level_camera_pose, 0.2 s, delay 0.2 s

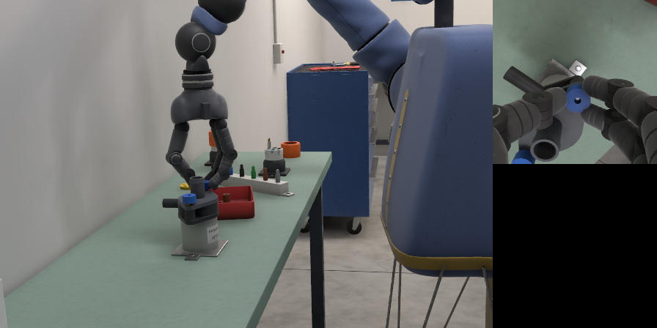R -98 307 1353, 0 100 0, 93 0 36, 13, tips 0 -19 176, 15 17 178, -15 17 177. Base. Camera 435, -1 20 98, 100 4 0
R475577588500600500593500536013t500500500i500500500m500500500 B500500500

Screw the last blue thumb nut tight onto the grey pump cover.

R475577589500600500595500468000t500526487i500479491m500481492
